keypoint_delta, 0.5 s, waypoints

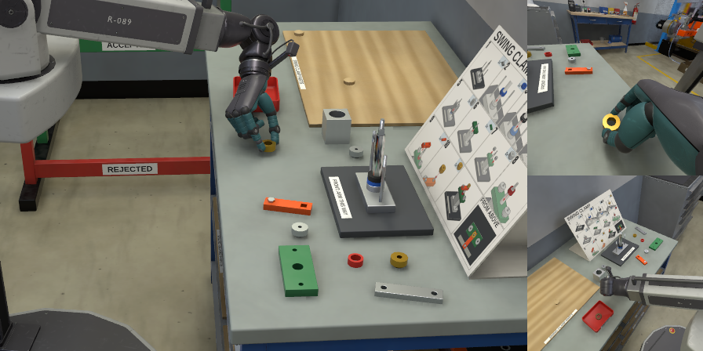R 26 778 1467, 40 85 -34, -64 0 -77, 10, tips 16 23 122, 16 64 122, 7 33 78, -8 29 71, -16 30 61. Camera 1661, 1 50 86, 100 -3 0

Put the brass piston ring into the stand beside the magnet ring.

R529428471501499508518499520t501506499i501493499m500500497r500500496l500501499
